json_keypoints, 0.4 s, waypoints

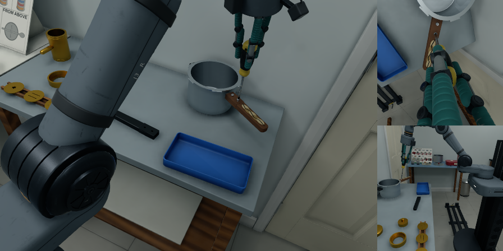R 687 -156 258, 23 -4 -97, 90 40 20, 31. Base. Camera 66 -242 592, 68 23 -69, 41 -91 10
{"arm": {"points": [658.9, -152.1, 374.9, 664.0, -166.6, 253.2, 710.0, -146.3, 263.6]}, "base": [0.0, 0.0, 0.000]}

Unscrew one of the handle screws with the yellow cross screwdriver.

{"arm": {"points": [660.3, -151.2, 377.2, 678.2, -161.0, 258.5, 696.2, -153.1, 262.2]}}
